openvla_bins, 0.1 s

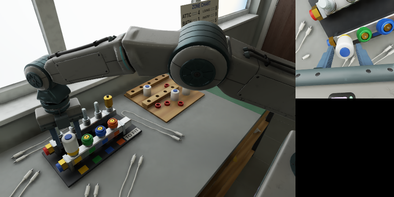R -243 121 581, 0 82 58, 86 -29 41, 50. Base. Camera 571, 0 -82 -58

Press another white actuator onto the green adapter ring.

129 116 123 128 128 128 116 128 128 128
